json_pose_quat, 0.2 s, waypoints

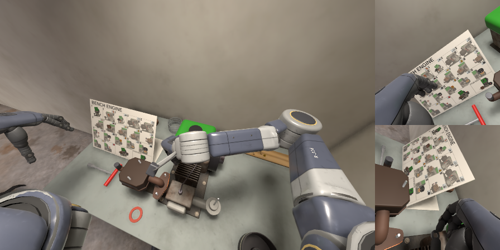R 348 89 219, 0 -1 -100, 76 65 -1, 4, tips 18 33 106, 19 60 108, 6 44 68, -10 42 60, -22 40 54. L 298 435 362, 0 -1 -100, -98 17 0, 96, tips 15 12 123, 21 -106 124, 4 -106 125, -13 -107 122, -28 -104 102. Base. Head 5 47. Camera 112 8 675, 68 5 -73, 8 -100 0
{"right": {"position": [0.348, 0.089, 0.219], "rotation": [0.001, 0.416, 0.909, -0.004], "gripper": 0.004, "thumb": [0.018, 0.033, 0.106], "index": [0.019, 0.060, 0.108], "middle": [0.006, 0.044, 0.068], "ring": [-0.010, 0.042, 0.060], "little": [-0.022, 0.040, 0.054]}, "left": {"position": [0.298, 0.435, 0.362], "rotation": [0.003, 0.643, -0.766, 0.001], "gripper": 0.096, "thumb": [0.015, 0.012, 0.123], "index": [0.021, -0.106, 0.124], "middle": [0.004, -0.106, 0.125], "ring": [-0.013, -0.107, 0.122], "little": [-0.028, -0.104, 0.102]}, "base": [0.000, 0.000, 0.000], "head": [0.081, 0.821]}

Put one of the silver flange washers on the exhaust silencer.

{"right": {"position": [0.328, 0.114, 0.183], "rotation": [-0.001, 0.396, 0.918, -0.001], "gripper": 0.001, "thumb": [0.018, 0.034, 0.105], "index": [0.019, 0.056, 0.106], "little": [-0.021, 0.040, 0.054]}}
